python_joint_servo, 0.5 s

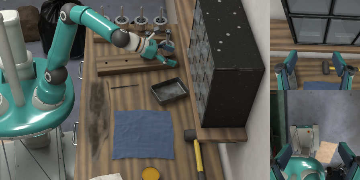R joints -13 28 69 -20 88 14, 524 -197 249, 0 0 -100, 0 -100 0, 96. L joints 33 -10 90 -75 49 69, 315 678 431, 18 89 -41, 98 -20 0, 76. Torso joints 483. Camera 1464 235 1540, -66 16 -73, 22 97 2
right.servo_j([-0.218, 0.484, 1.203, -0.341, 1.537, 0.244])
right.gripper.move(0.096)
left.servo_j([0.576, -0.172, 1.578, -1.314, 0.847, 1.211])
left.gripper.move(0.076)
torso.move(0.483)

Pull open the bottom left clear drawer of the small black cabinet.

left.servo_j([0.683, -0.113, 1.464, -1.213, 0.763, 1.094])
